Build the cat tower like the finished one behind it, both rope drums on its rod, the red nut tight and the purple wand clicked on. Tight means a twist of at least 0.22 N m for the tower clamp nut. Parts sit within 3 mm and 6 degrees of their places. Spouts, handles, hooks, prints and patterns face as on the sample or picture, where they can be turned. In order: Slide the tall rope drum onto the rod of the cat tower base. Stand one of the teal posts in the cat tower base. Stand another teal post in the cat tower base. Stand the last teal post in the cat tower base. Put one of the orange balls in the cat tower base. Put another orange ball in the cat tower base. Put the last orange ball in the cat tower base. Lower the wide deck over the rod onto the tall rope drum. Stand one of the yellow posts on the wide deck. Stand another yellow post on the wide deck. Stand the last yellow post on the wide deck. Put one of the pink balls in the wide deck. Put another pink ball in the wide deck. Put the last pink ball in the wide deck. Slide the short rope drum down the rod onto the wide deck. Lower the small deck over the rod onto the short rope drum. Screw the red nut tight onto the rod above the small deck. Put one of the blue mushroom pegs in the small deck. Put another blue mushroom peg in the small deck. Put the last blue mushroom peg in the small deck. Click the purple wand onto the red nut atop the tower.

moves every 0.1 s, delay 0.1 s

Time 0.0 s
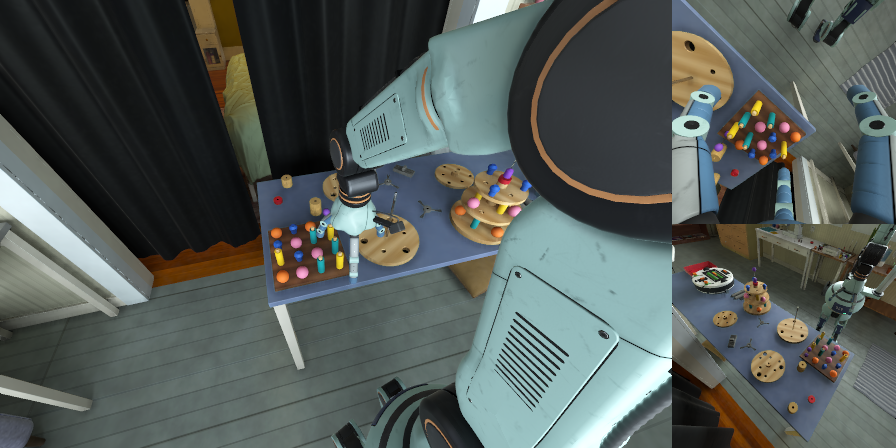C548 R507623343500600500413500450142t500418647i571541647m429541647e534511276

hold
B502498500
B507491500
B513483500
B519476500
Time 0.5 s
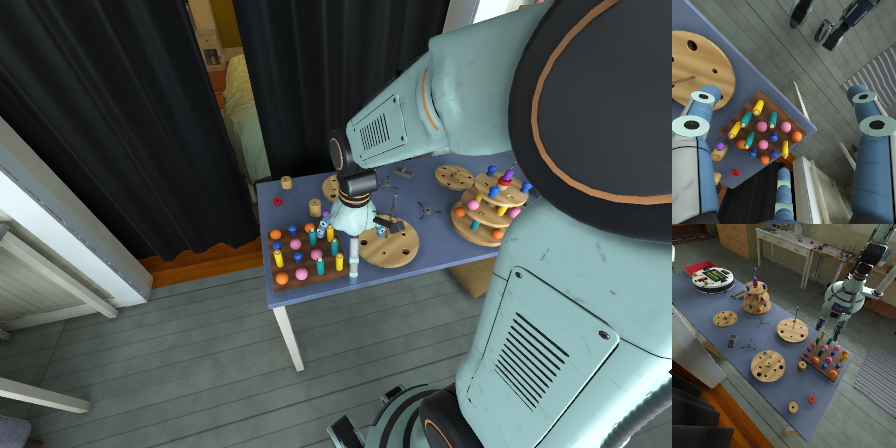C548 R508623343500600501413500450142t500418647i571541647m429541647e534511276

B522472500
B523470500
B522472500
B518477500
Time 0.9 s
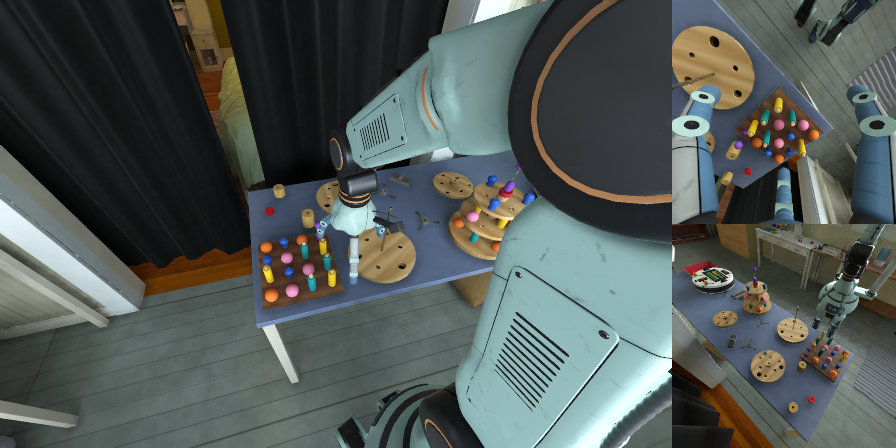C548 R507623343500600500413500450142t500418647i571541647m429541647e533511274

B513483500
B507491500
hold
hold
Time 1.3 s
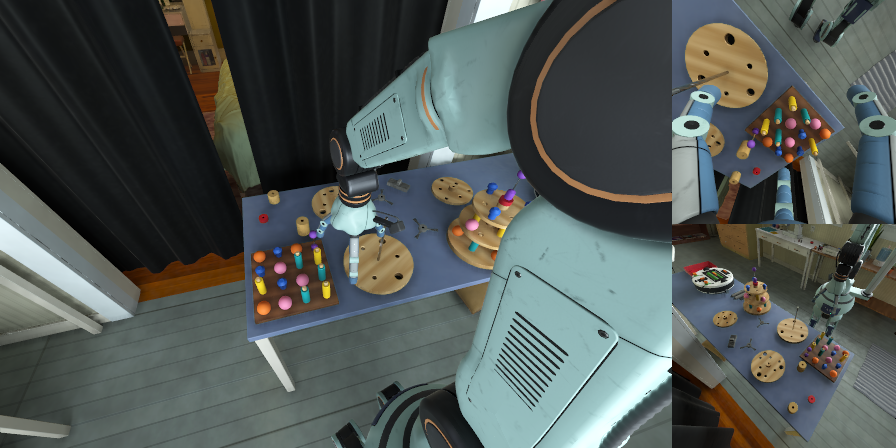C548 R507623343499600500413500450142t500418647i571541647m429541647e533511275

hold
hold
hold
hold
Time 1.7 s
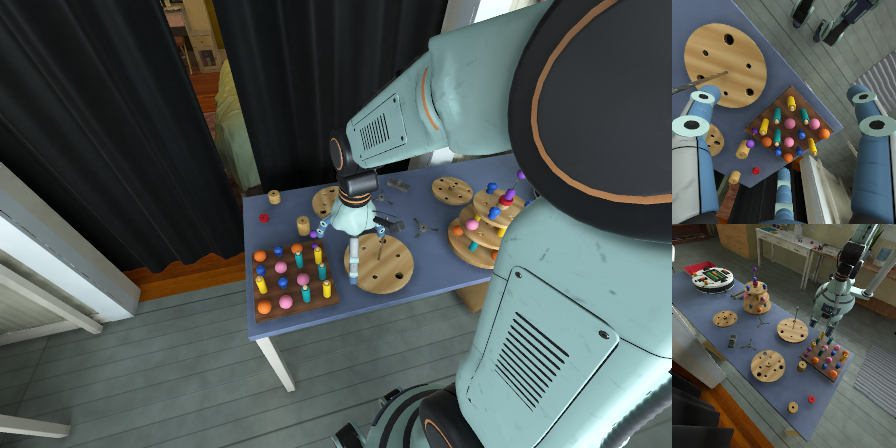C548 R507623343499600500413500450142t500418647i571541647m429541647e534511276

hold
R495505508500502500500
R490512518500504500500t500505500i495497500m505497500
R485518527500506500500t500512500i490494500m510494500
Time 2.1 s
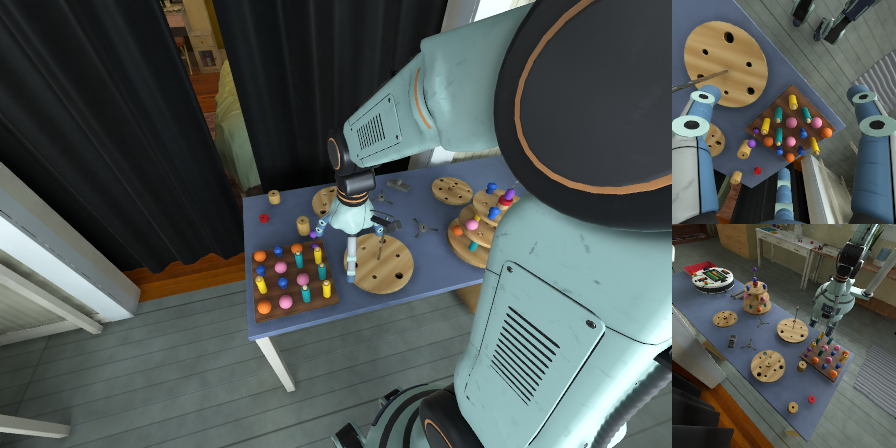C548 R506625346499600501412500452142t500418647i571541647m429541647e533512278

R481522534500508500500i490494500m510494500
R479525537500508500500t500510499i491495499m509495499
R478526538501508500500t500506500i491495500m509495500
R478525538501509500500t500505500i490495500m510495500
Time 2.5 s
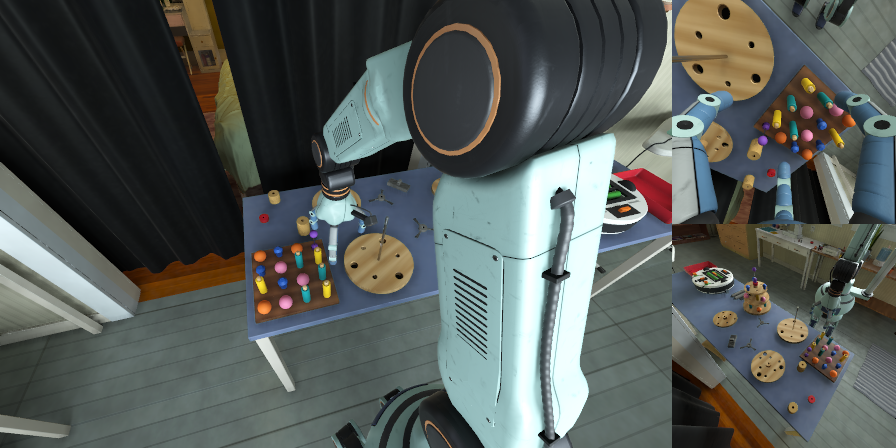C548 R498635360500600500408500462119t500432647i558534647m442534647e526518294

R479525538501509500500t500505500i490494500m510494500
R479525538501509501500t500507500i490494500m510494500
R478525539501509501500t500508500i490494500m510494500
R478525539501508500500t500508500i490494500m510494500
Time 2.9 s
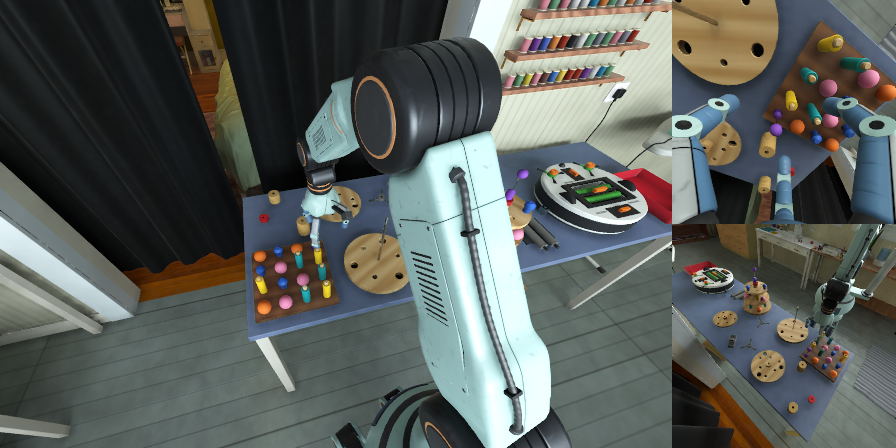C548 R489646377500600500403500475096t500439647i547527647m453527647e518530311

R478526538501508500500t500508500i490494500m510494500
R478525538501509501500t500508500i491495500m509495500
R479525538501509501500t500509500i496497500m505497500
R479525538501509500500t500511500i496498500m504498500
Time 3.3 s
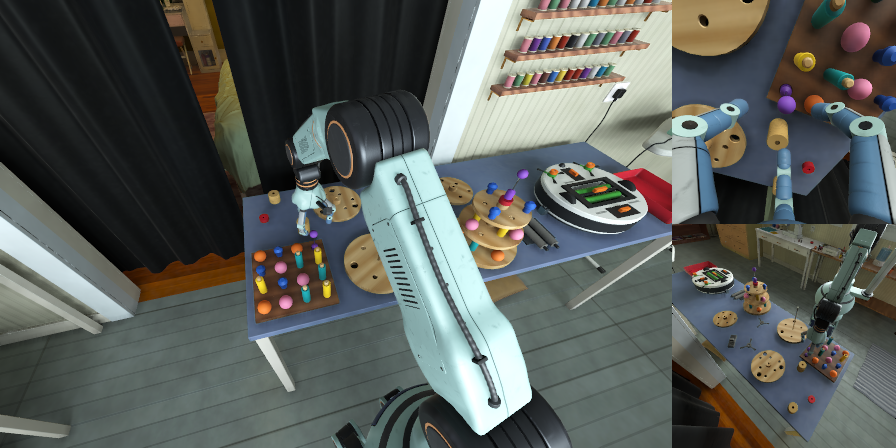C548 R479657394500600500401500488073t500449647i536521647m464521647e511547325

R480524536501508500500t500512500
R484519529501506500500t500509498i485492496m515492496
R489513520501505500500t500504500i499499500m501499500
R494506510m498501500
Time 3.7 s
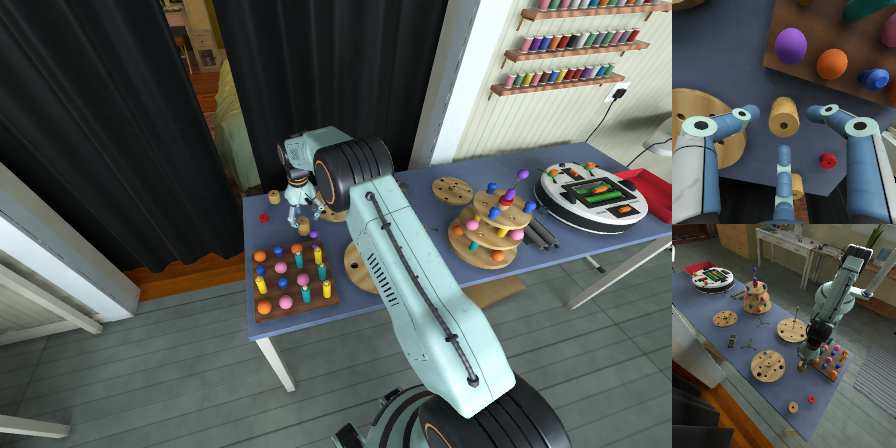C548 R472666408501600500400501499052t500462646i528516645m472516646e505567335

hold
hold
Ri501501500
R501501500
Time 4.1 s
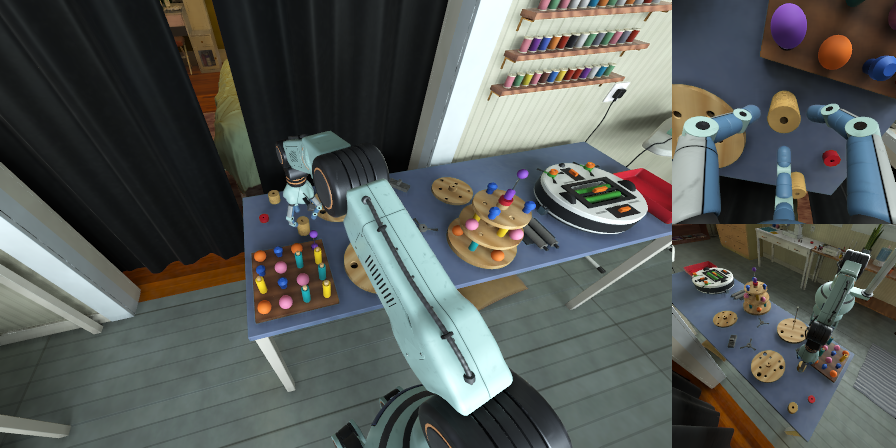C548 R470667409500600500400500500059t500462647i532518647m467519646e504572336

R501508501500500501500
R500515500
R500516500500500501500
R500513500
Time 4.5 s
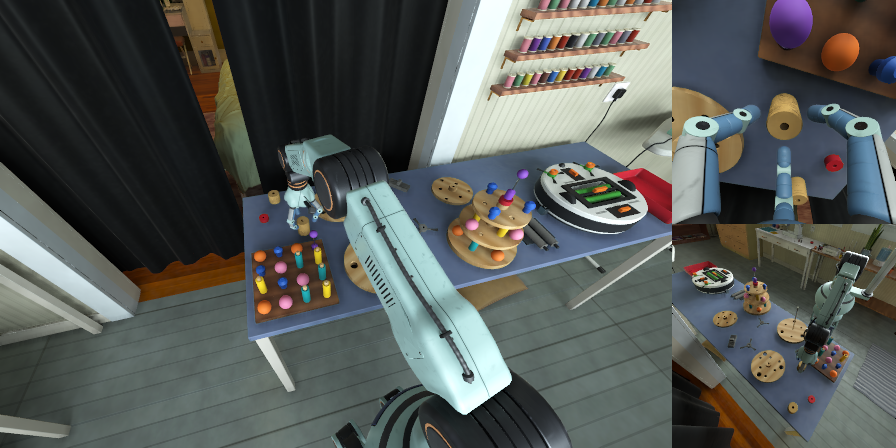C548 R471671409499600500400499500060t500462647i533519647m467519646e504573337

R501508500
hold
hold
Rt500505500i495497500m504498500
hold
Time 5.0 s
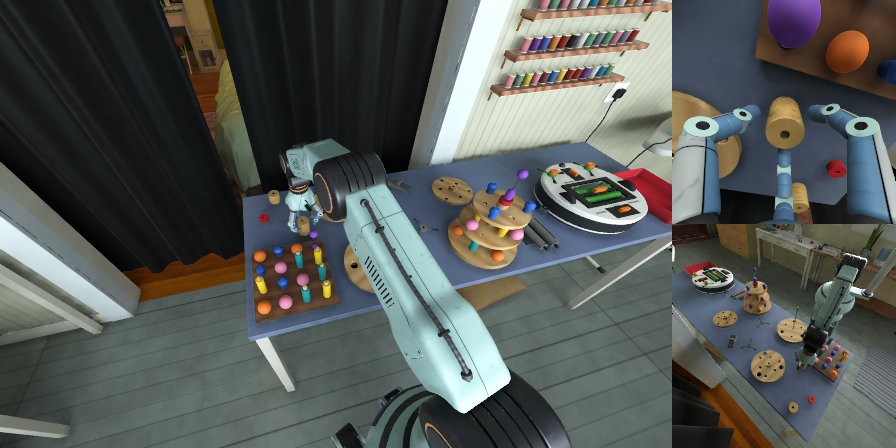C548 R471674409499600500400499500060t500462647i533519647m467519646e504575338

Rt500505500m504498500
Rt500505500i495497500m504498500
Rt500505500i495497500m504498500
Rt500505500m504498500
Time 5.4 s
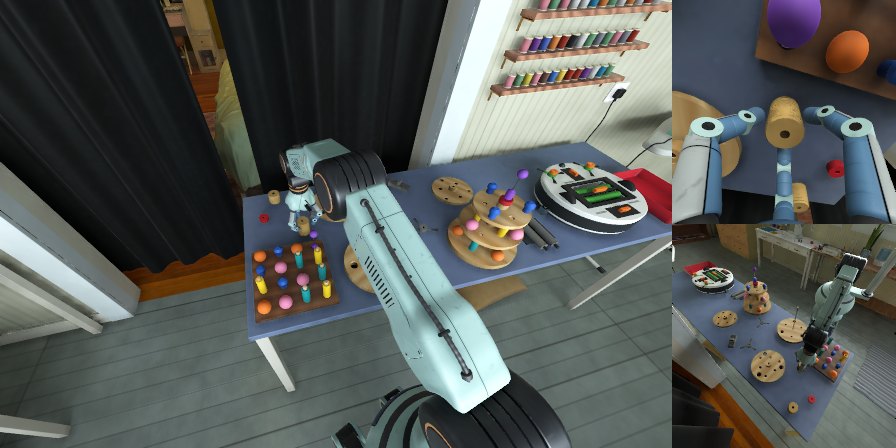C548 R471674409499600500400499500049t500468647i528516647m471517646e504575338

Rt500505500i495497500m504498500
Rt500505500i495497500m504498500
Rt500501500i499500500m504498500
Rt500503499i496497498m503498499
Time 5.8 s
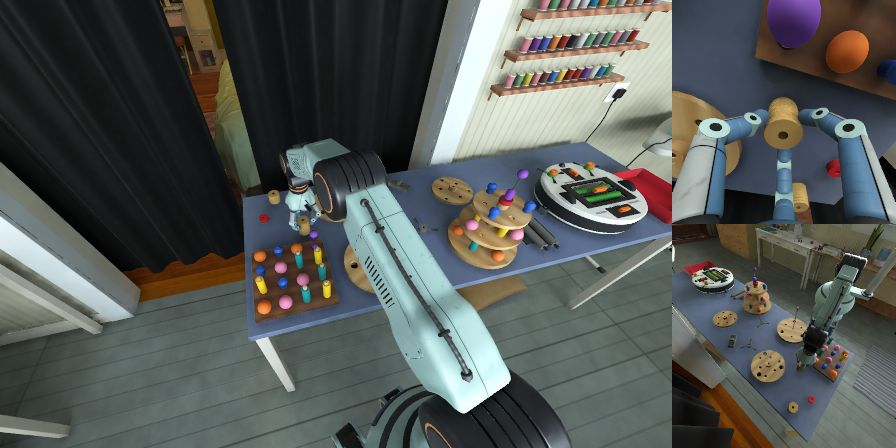C548 R471674409499600500400499500039t500473647i523514647m475515647e504575338

Rt500507497i490494496m508495497
Rt500511496i487492494m511493495
R500499500t500508497i490494496m509494496
R500492500
R500483500
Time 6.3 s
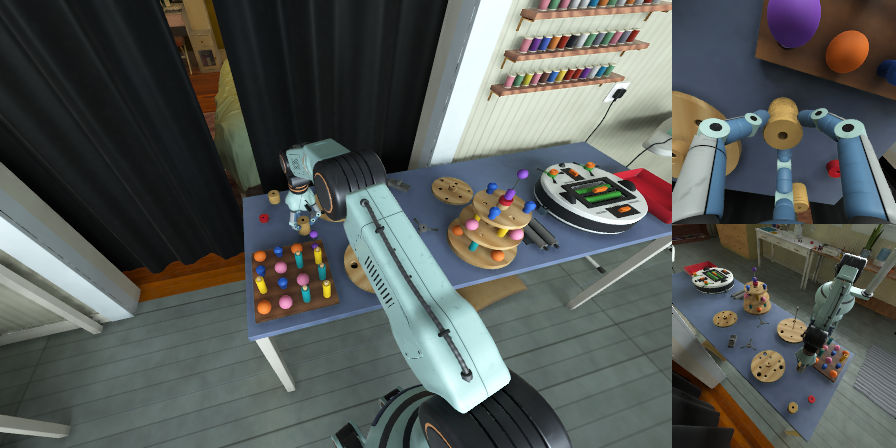C548 R471674409499600500400499500037t500474647i522513647m476514646e504575337

R501470499500502500500
R503459498500503500500
R510454495500504500500
R519455490499505500500
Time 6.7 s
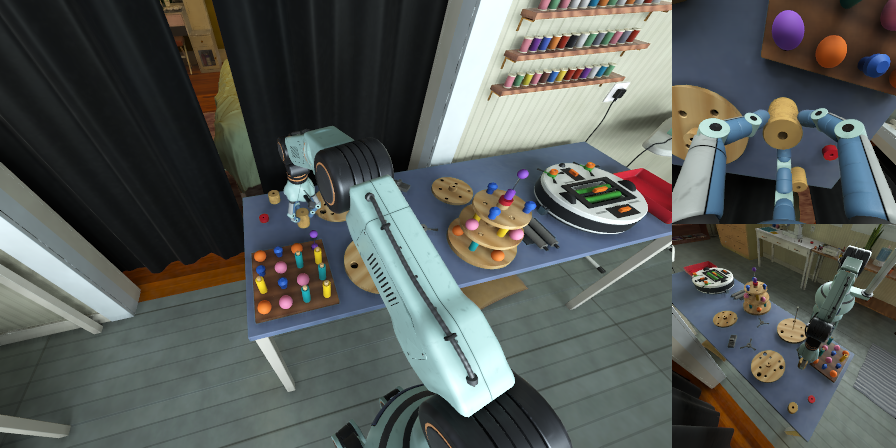C548 R471662409499600501400499503037t500474647i522513647m476514646e506567335

R528461485499505500500
R535467481499504500500t500510496i489493495m510494496
R539473479500504499500t500511496i488492494m512493495
R541476477500504499500i487491494
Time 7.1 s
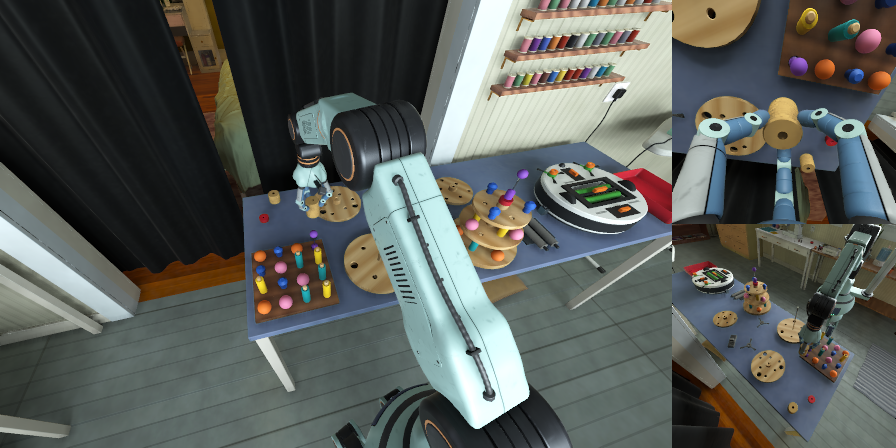C548 R483645403498600501400498510037t500474647i522513647m476514646e513549328

R542477477499505500500m512492495
R541477478499505500500
R541477478499504499500
R541477477499504499500
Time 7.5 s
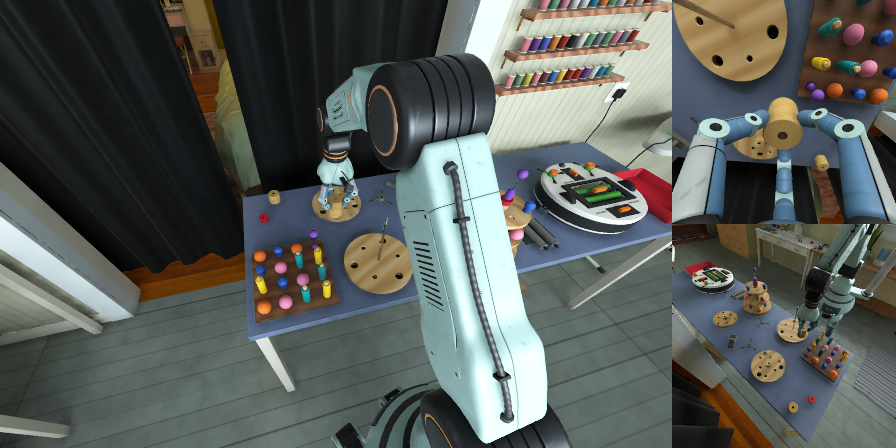C548 R501634393498600501401498517036t500474646i522513646m476514646e523534317

R541477478499504500500
R542476478499505500500
R541477478499505499500
R539478479500504499500
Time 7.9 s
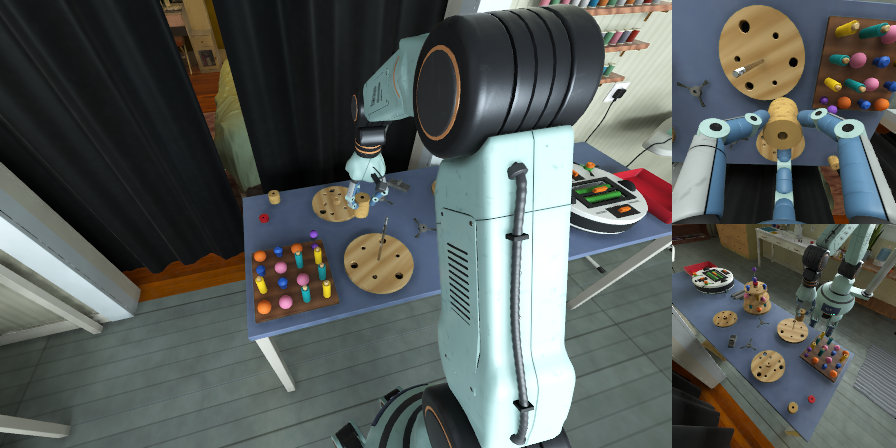C548 R519624383498600501403498523036t500474646i522513646m476514646e531523305

R531482483500503499500
R522488489499502499500
R511494495t500509497i490493496m510493496
Rt500508497i492494496m508494496
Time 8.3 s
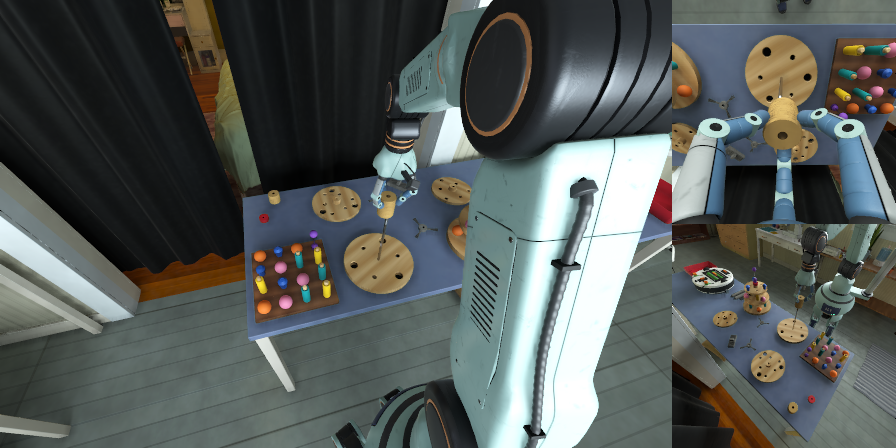C548 R533616375499600501404499528036t500474646i522513646m476514646e536518296

R500500500
Rm508495497
R500501500500501500500t500507498i492494497m507495498
R499505499t500506498i494495498m506496498
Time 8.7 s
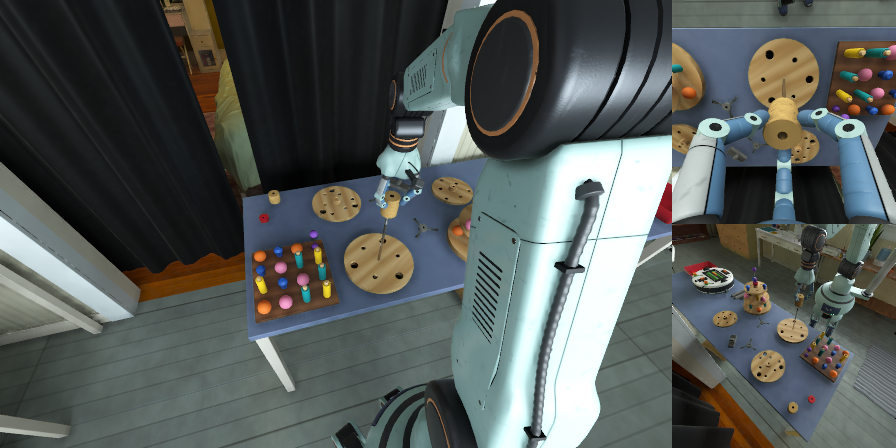C548 R534616375499600500404499528037t500474647i522513646m476514646e536517295

R499510498501500499500t500505498i495496498m505496498
R499513499i496496498m504497498
R499514500t500504498
R500521500t500504499m503497499
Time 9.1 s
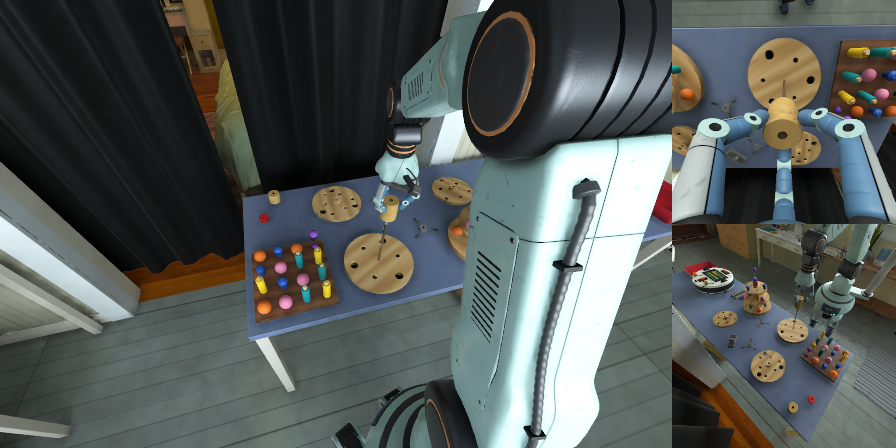C548 R533619374500600501404500529038t500473647i523513647m476514646e536518296

R500529500500500502500i496497499
R501532500502500506500i497497499
R503531499504500511500i496497499
R503530498505500516500
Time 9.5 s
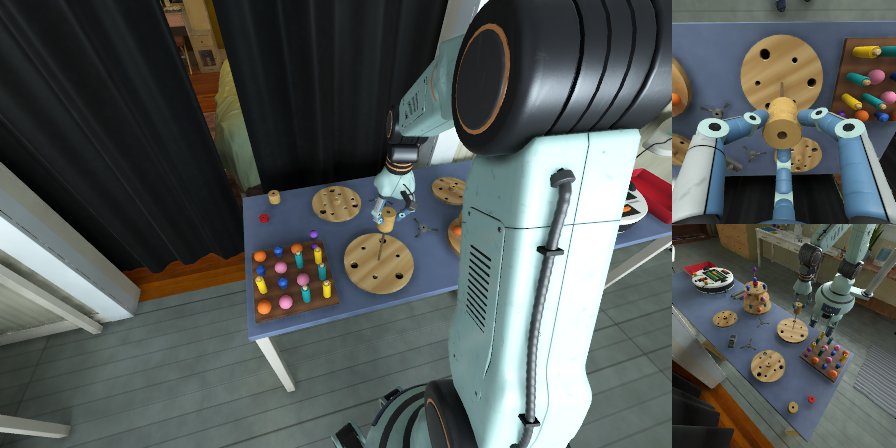C548 R533631374496600502404496529038t500473647i523513647m476514646e536520301

R503529498505500518500t500505498m504497498
R503530499505500518500
R503531499505500519500
R504530499506500519500t500504499i497497498
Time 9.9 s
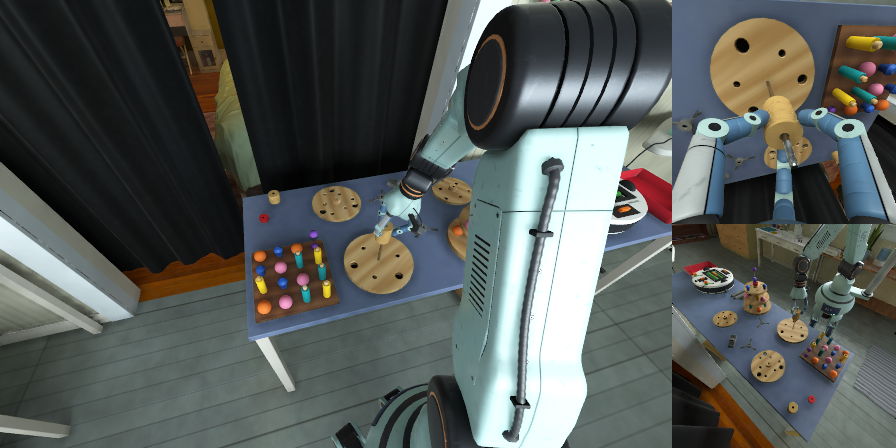C548 R534644374472595509409470527038t500473646i523513647m475514646e541524307

R503530499506500517500m505497499
R502533500504500511500t500503500i497499499
R501535500502500505500
R500532500
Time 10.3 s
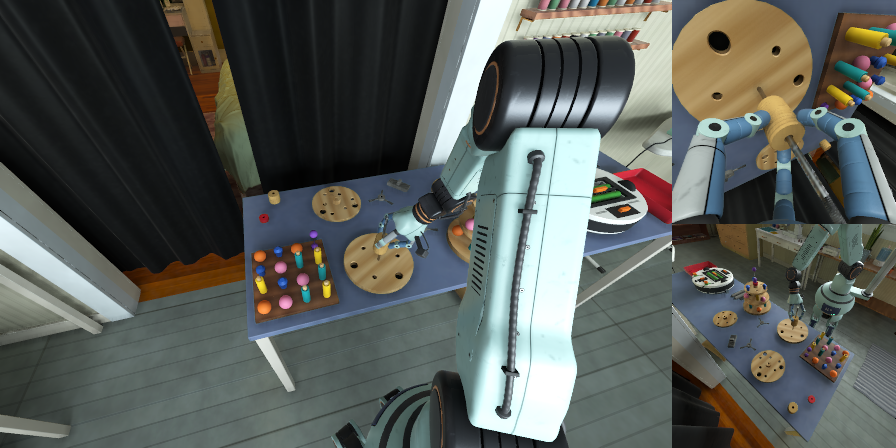C548 R535658374451586516418448524039t500474646i523511646m473515647e549532319

R499527500i495500499m507496497
R499519500
R499512500
R500507500
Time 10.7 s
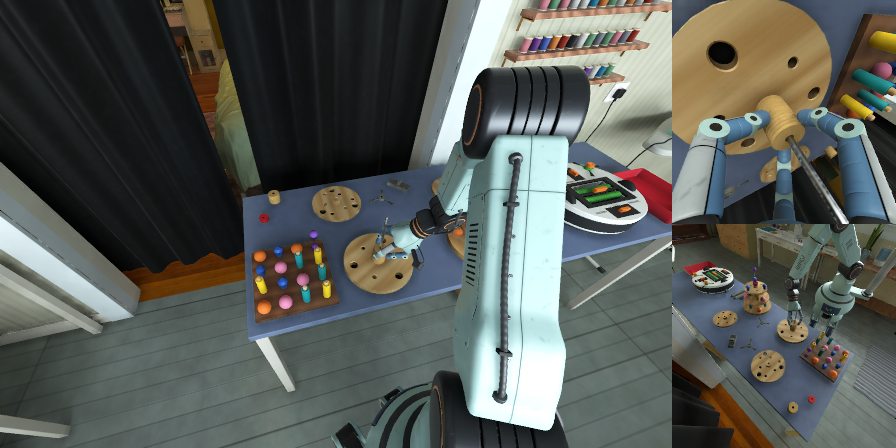C548 R535670374449585516419447524039t500474646i523513647m473516647e552540326

hold
Ri494498498m508493497
hold
Ri496499498m506495498
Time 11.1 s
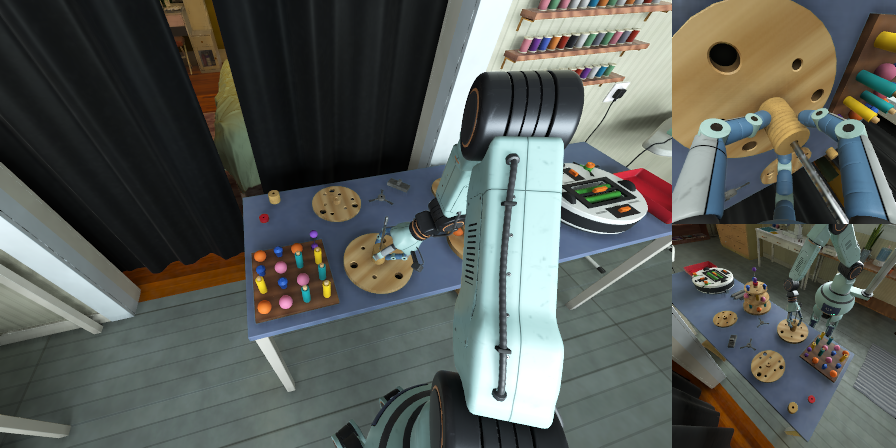C548 R535671374450585516419447524040t500475646i522514647m472517647e552541327

Rt500501500i499499500m502499500
Rt500499500i501500500m499501500
Rt500496500i503501500m497502500
Rt500494500i505502500m496502500
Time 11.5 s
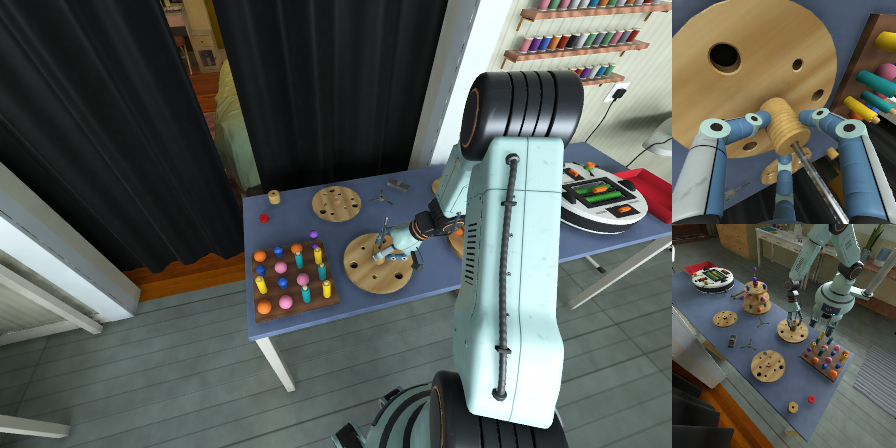C548 R535672374450585516419447524042t500474646i523514647m471518647e552541327

Rt500484500i514508500m488506499
Ri512507500m491504499
Rm496501499
Rt500497500m501499500
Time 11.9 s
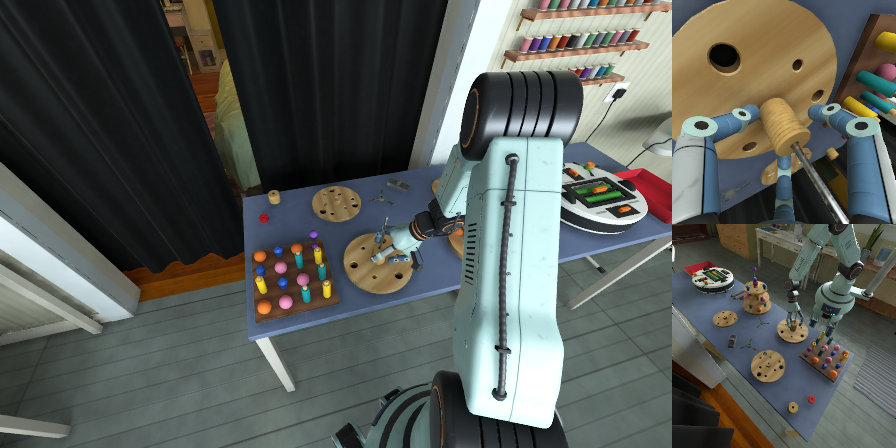C548 R535672374450585516419447524067t500459646i535520647m462522646e552541327

hold
R500498500
R500489500
R500478500i499499500
R499464500499500497500
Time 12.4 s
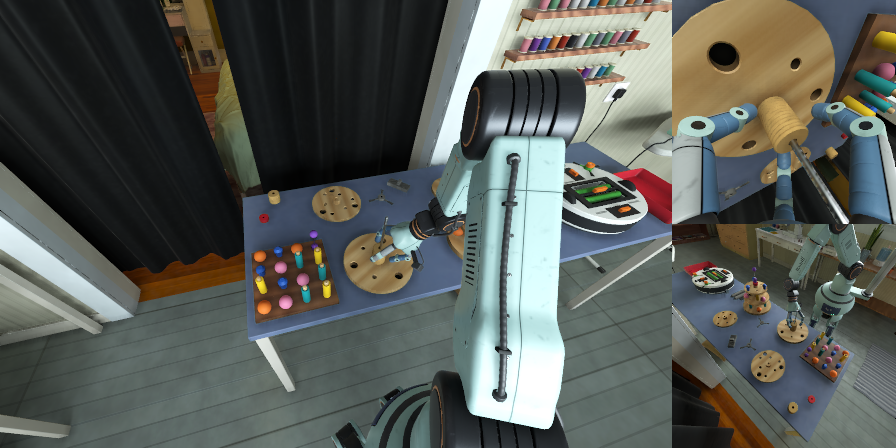C548 R535670374449585516419447524068t500458646i537522647m463521647e552540326

R496455499498500494500
R488454494498500492500
R479460488498499492500t500506500i494497500m505497500
R468472482497499492500t500512500i489494500m510494500
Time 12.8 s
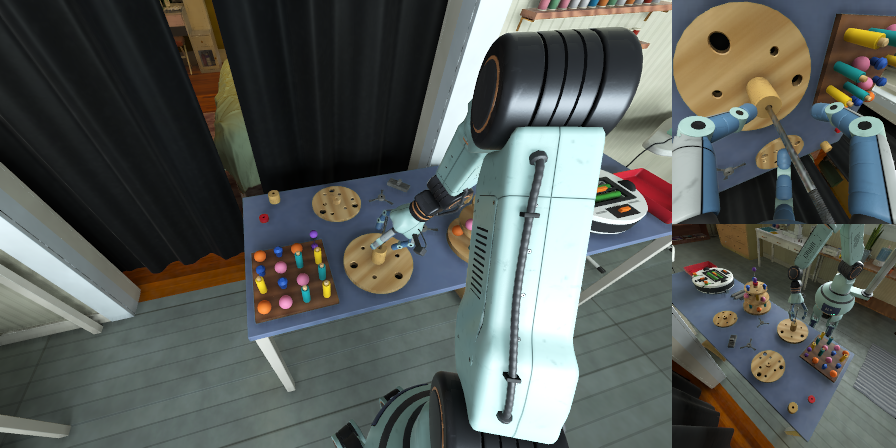C548 R533652373456589515415454525068t500458646i536521647m463521647e546527313

R460484478497500492500t500512500i489494500m511494500
R457493476497500492500t500511500i491494500m510494500
R456496476497499492500t500503499i495497498m505497498
R456497476497499492500t500503500i497498500m504498500
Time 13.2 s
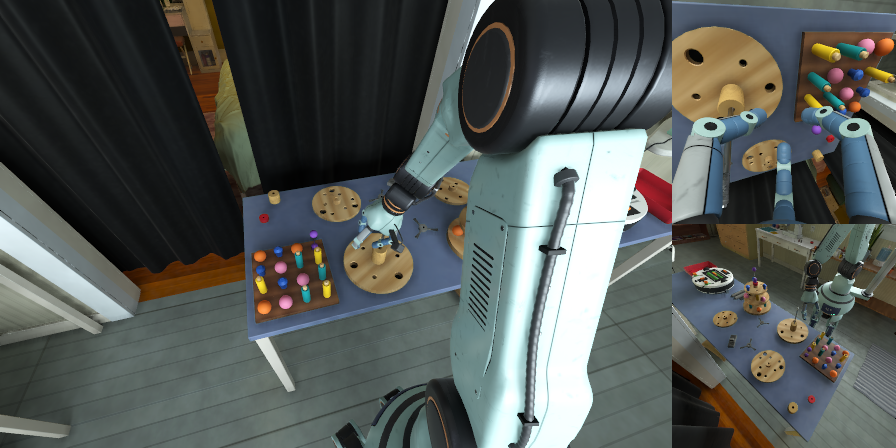C548 R517644363468594511410466526043t500471646i526515647m474515647e536519299

R456497475497500492500t500503500i496498499m504498499
R456498475498500492500t500502501i499500501m501499501
R456500475498500492500t500502499i496498499m503498499
R457507476497500492500t500499500i501501500m499500500
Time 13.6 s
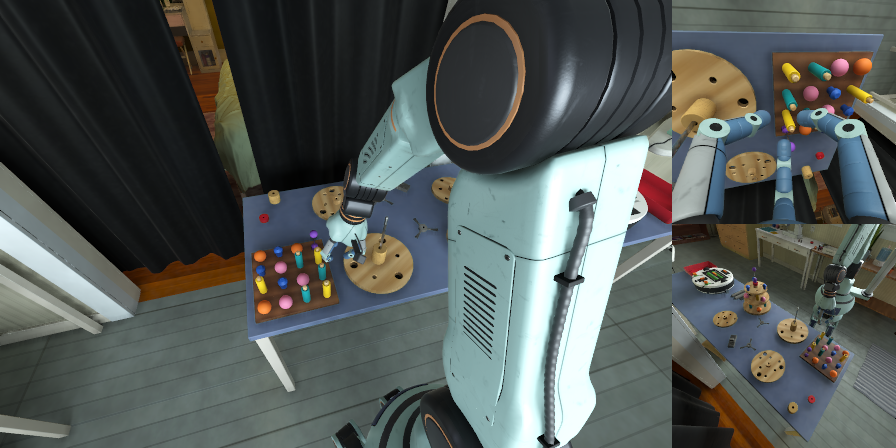C548 R497643353480598507406479526034t500475646i522512646m478513646e528517292

R461517479497500492500
R469530484497500492500t500499501m499501501
R478537489497500493500
R489534494498500495500
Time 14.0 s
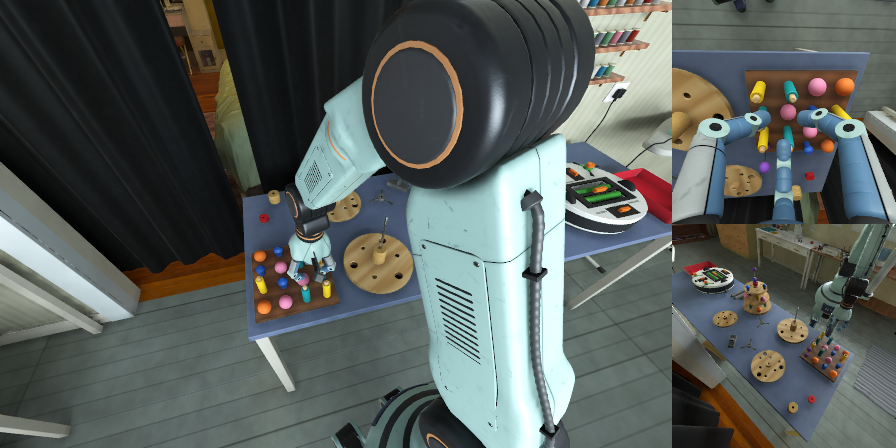C548 R481650343493600503404493527036t500474646i522513646m478513646e517521296

R496526498499499497500
R499513499499500498500
hold
hold
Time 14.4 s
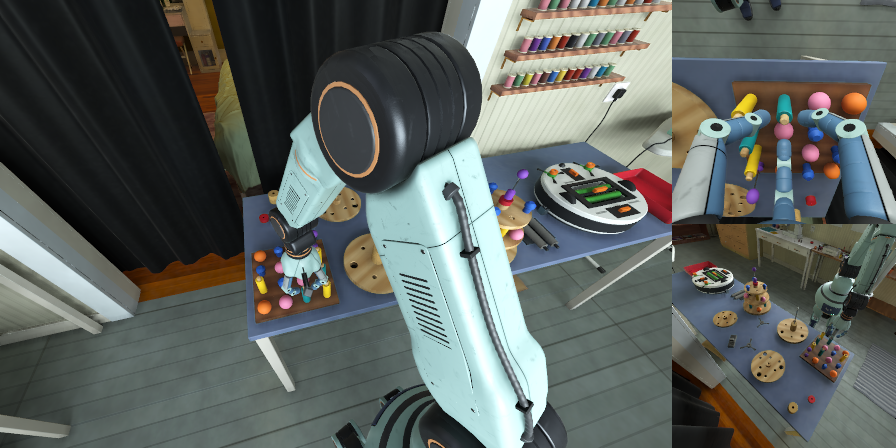C548 R478661341500600500404500526036t500474647i523513646m478513647e510528302

hold
R501506500500499501500
R500511500
R500513500
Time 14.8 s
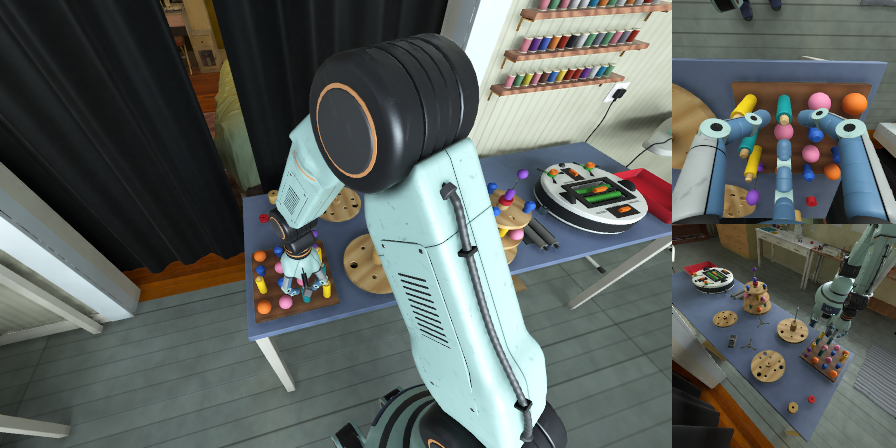C548 R478662342499600500403499526036t500474647i523513646m478513647e509528303

R500513500
R500512500
R500510500
R500505500
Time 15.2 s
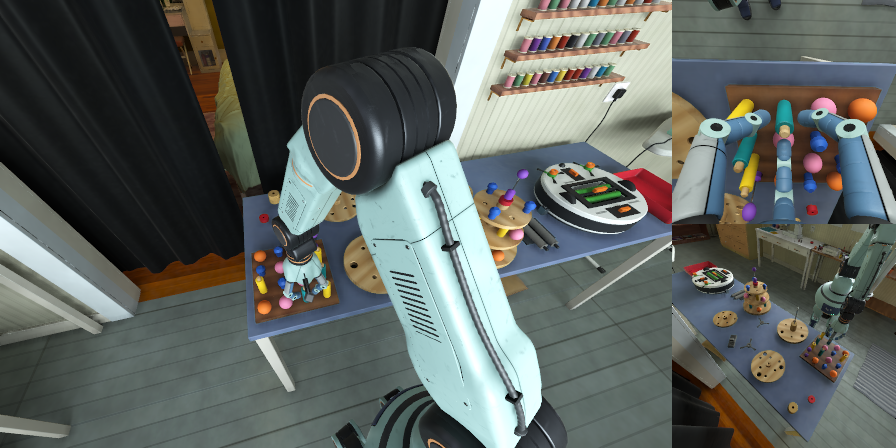C548 R478668342499600500403499526036t500474647i523513646m478513647e507531306

R500502500
hold
R500500500t500506500i496498500m505497500
hold
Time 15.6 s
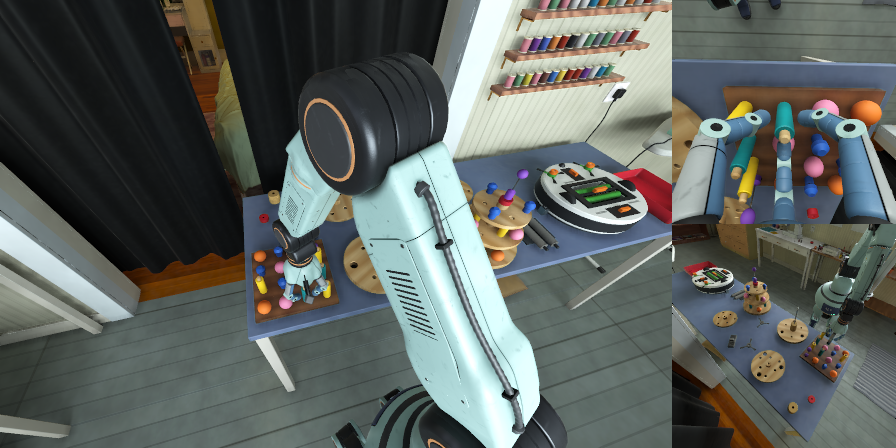C548 R478670342499600500403499526036t500474647i523513646m478513647e506532307

Rt500506500
Rt500506500i496497500m505497500
Rt500506500m505497500
Rt500506500i496497500m505497500
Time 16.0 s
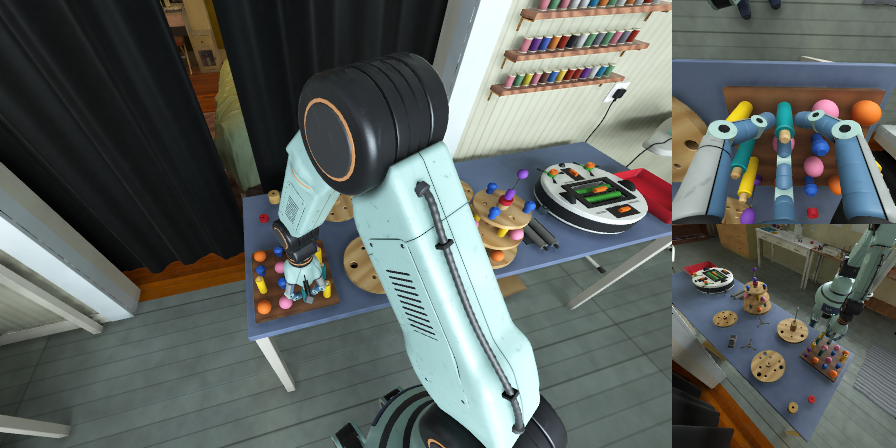C548 R478669342499600500403499526024t500481647i519511646m483510647e506532306

Rt500506499i496498500m505497499
Rt500504498i496498498m505497497
Rt500508496i490494495m511494494
Rt500512493i484491490m516491490
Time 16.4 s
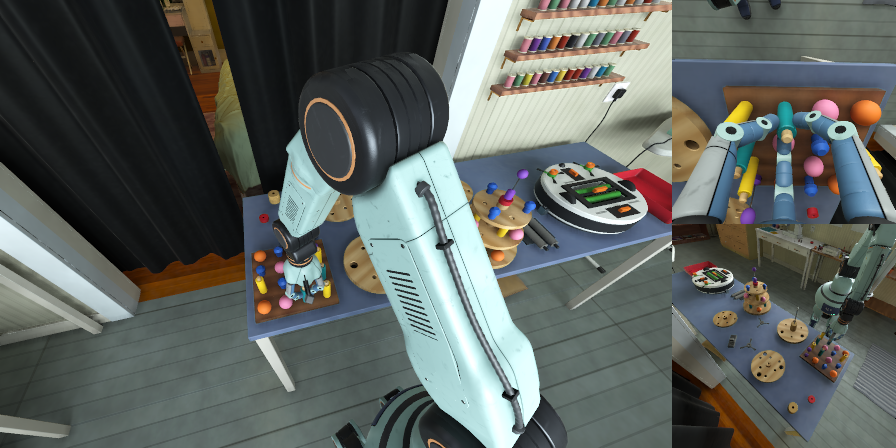C548 R478669342499600500403499526018t500485647i517510647m485509647e506532306

R500497500i483490490m517491490
R500491500i484491491
R506487496
R516487488
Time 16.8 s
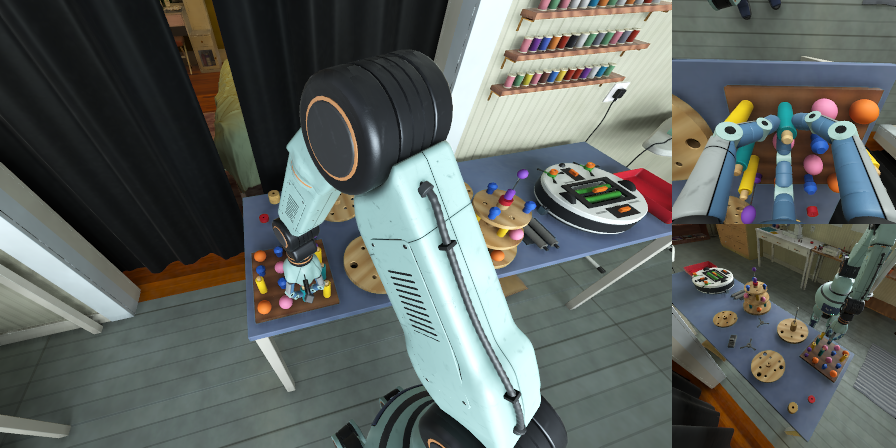C548 R478668342499600500403499526016t500486646i516509646m486508646e507531305

R527491480
R536495475
R543498480
R547499490
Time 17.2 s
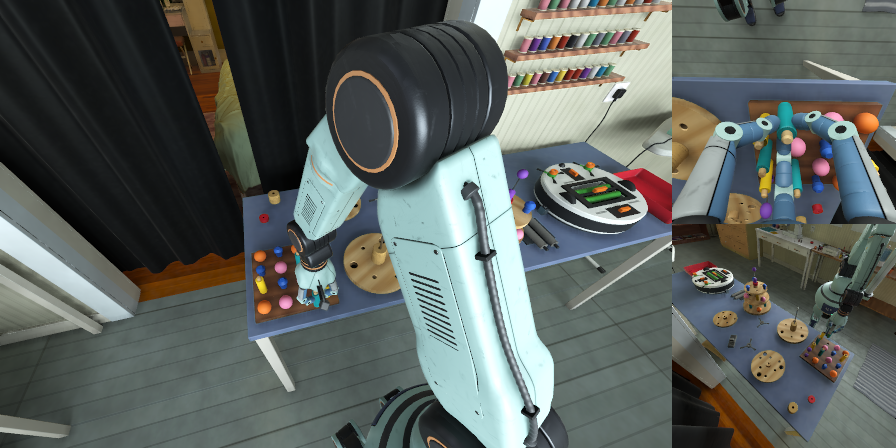C548 R489664334499600501403499526016t500486646i516509646m486508646e514525300

R546498504
R543498519
R538499530
R534499537
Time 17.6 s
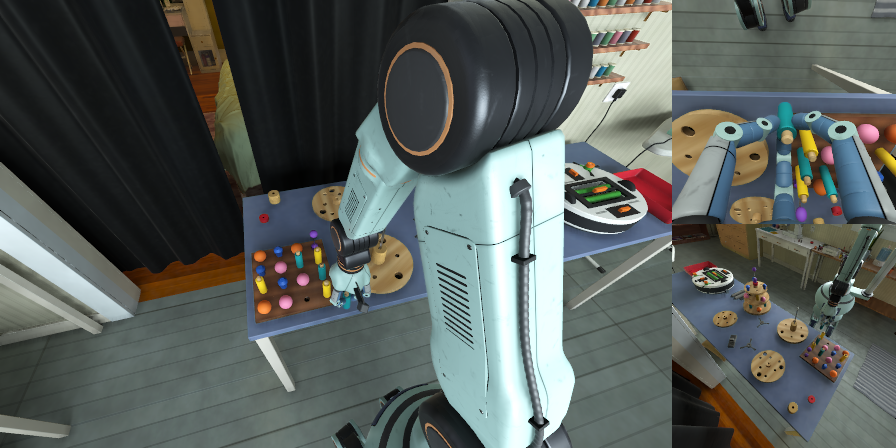C548 R509663335498600501403498526016t500486646i516509646m486508646e523522300

R531499540
R529498540
R526499535
R520499526
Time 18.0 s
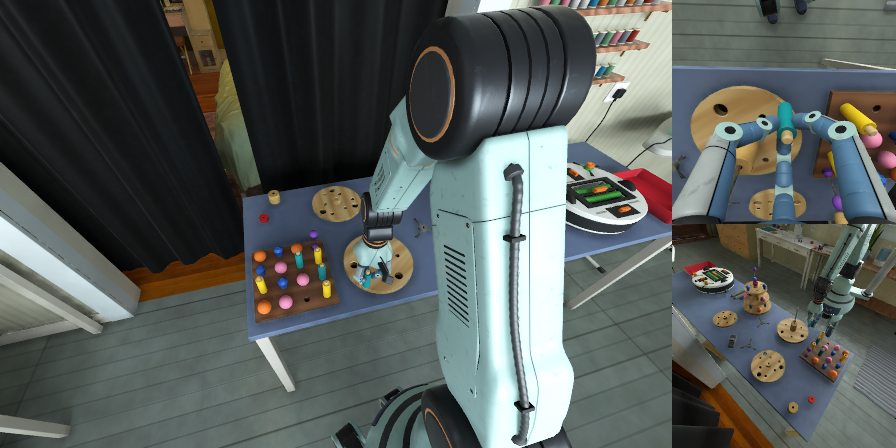C548 R523662351499600500403499526016t500486646i516509646m486508646e530525307

R512499516
R505500507
Ri484491491m517493491
hold
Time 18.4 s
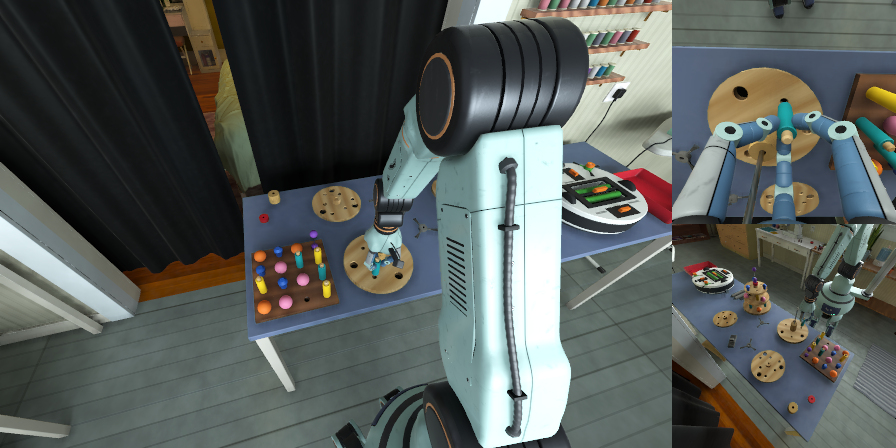C548 R529662359499600500403499526016t500486646i516509646m486508646e532527311

hold
R500504500500501501500t500507497i488494494m512495494
R501508500500501502500
R502510500
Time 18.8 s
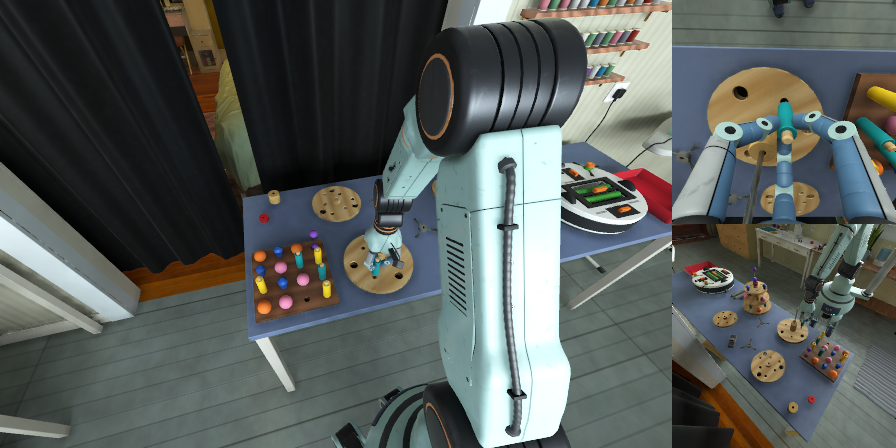C548 R529663359498600501404498526016t500486646i516509646m486508646e532527311

R501509500
R500509499
R499508499
hold
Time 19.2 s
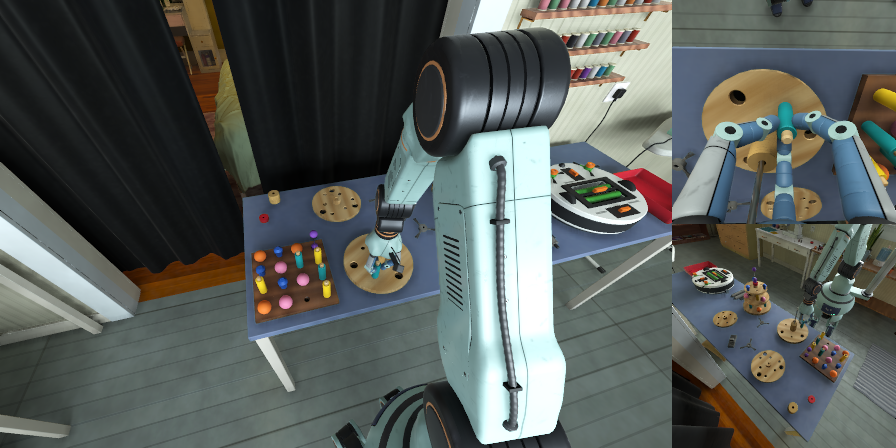C548 R530667359497600501404497526016t500486646i516509646m486508646e532530314

R500501500
hold
hold
Rt500504498i494497497m506498497
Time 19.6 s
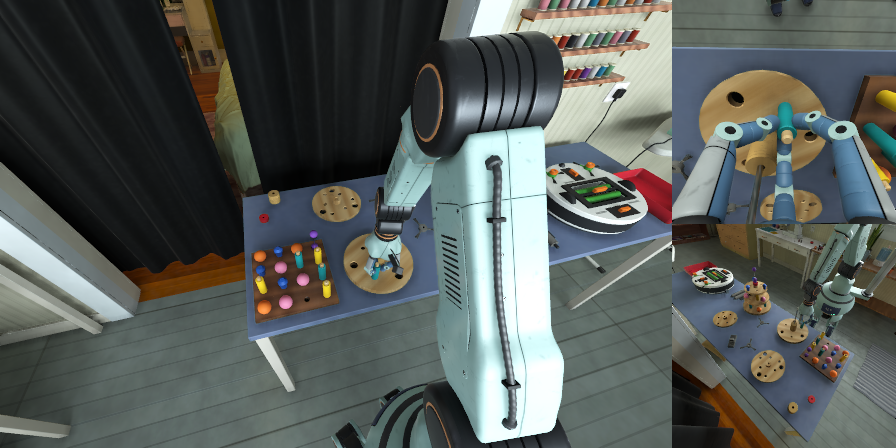C548 R530668359497600501404497527017t500486646i517510646m486508646e532530315

Rt500499500i499500500m501500500
Rt500498500i502501500m498501500
Rt500496500i503502500m497502500
R500501500t500490500i507504500m493504500
Ri507504500m493504500
Rt500494500i503501500m495503500
Ri499500500m498501500
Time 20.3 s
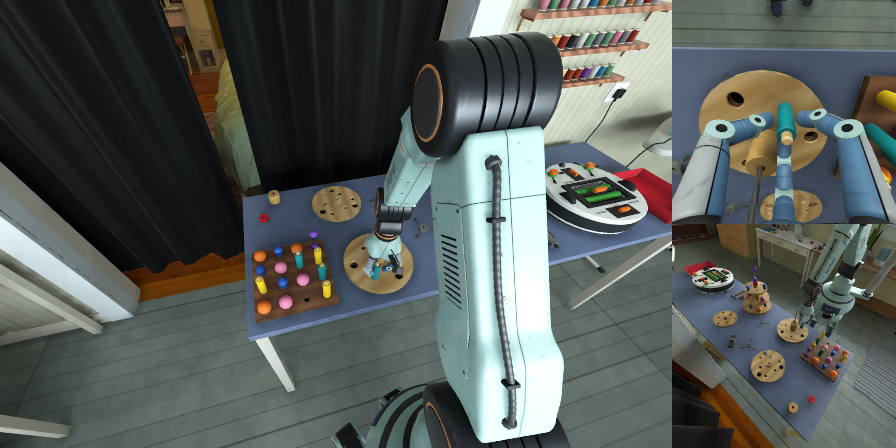C548 R530668359497600501404497527032t500477646i522513646m480512647e532530315

R500494500i498499500
R500485500
R495477500500504500500
R486472500500509500500
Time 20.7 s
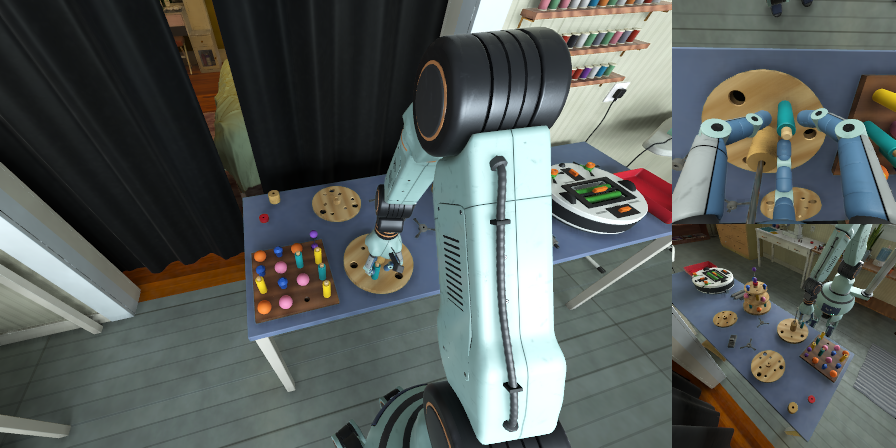C548 R530665359497600501404497527034t500475646i522513646m478513647e532528313

R473478500500513499500t500499500i501500500m499500500
R461493500500515499500
R454504501499516499500
R452507502499516500500
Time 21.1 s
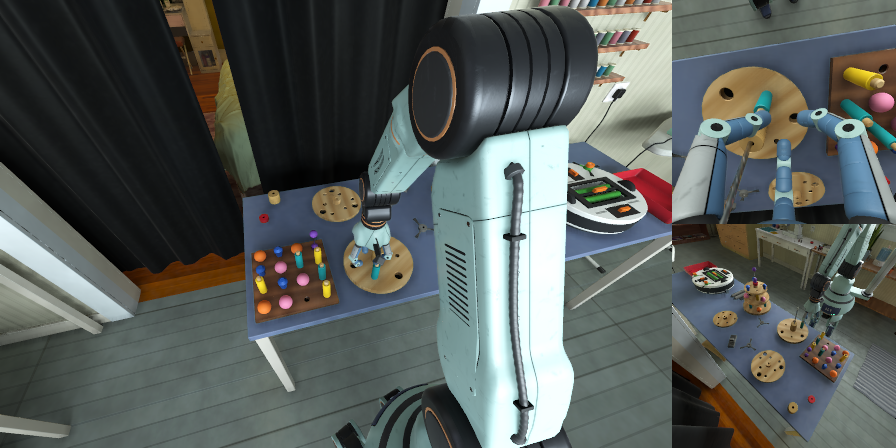C548 R518657359499600501410498543035t500475646i522513646m478513647e528525307

R452508501500516500500
R454507500500515500500
R460505500500513500500
R470504500500510501500
